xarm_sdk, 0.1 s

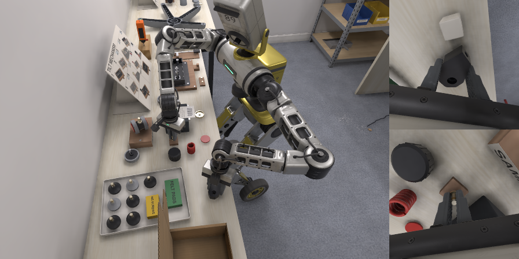R 418 82 39, 1 0 -100, 63 -78 1, 9. L 349 376 17, 13 12 -98, -66 75 0, 41. Base. Camera 575 766 893, -23 -61 -76, -92 38 -3
right.set_servo_cartesian([418.1, 81.6, 39.5, 179.6, -0.3, 38.7])
right.set_gripper_position(72)
left.set_servo_cartesian([348.6, 375.7, 17.2, 180.0, 10.2, -138.6])
left.set_gripper_position(314)
base.move(0.0, 0.0, 0.0)

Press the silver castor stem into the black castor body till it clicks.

right.set_servo_cartesian([419.1, 82.2, 65.7, 179.8, -0.4, 37.4])
right.set_gripper_position(0)
left.set_servo_cartesian([349.3, 374.4, 27.0, 179.8, 10.4, -140.6])
left.set_gripper_position(238)
base.move(-0.1, 0.0, 0.0)
